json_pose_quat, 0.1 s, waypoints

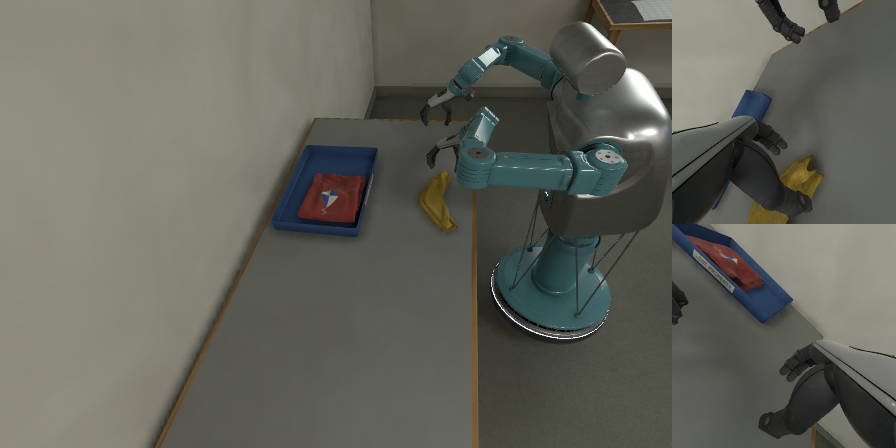R 540 -224 97, 0 1 -100, 100 1 0, 61, tips 15 9 124, 21 85 125, 4 84 125. L 495 -17 47, 5 21 -98, -96 28 1, 71, tips 15 -4 125, 21 -90 125, 4 -90 125. Base. Camera 509 1142 962, 25 -65 -72, -97 -23 -12
{"right": {"position": [0.540, -0.224, 0.097], "rotation": [0.002, -0.705, -0.710, -0.002], "gripper": 0.061, "thumb": [0.015, 0.009, 0.124], "index": [0.021, 0.085, 0.125], "middle": [0.004, 0.084, 0.125]}, "left": {"position": [0.495, -0.017, 0.047], "rotation": [0.083, -0.598, 0.794, 0.067], "gripper": 0.071, "thumb": [0.015, -0.004, 0.125], "index": [0.021, -0.090, 0.125], "middle": [0.004, -0.090, 0.125]}, "base": [0.000, 0.000, 0.000]}

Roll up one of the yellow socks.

{"left": {"position": [0.496, -0.015, 0.026], "rotation": [0.085, -0.596, 0.796, 0.063], "gripper": 0.070, "index": [0.021, -0.090, 0.126]}, "base": [0.001, 0.000, 0.000]}
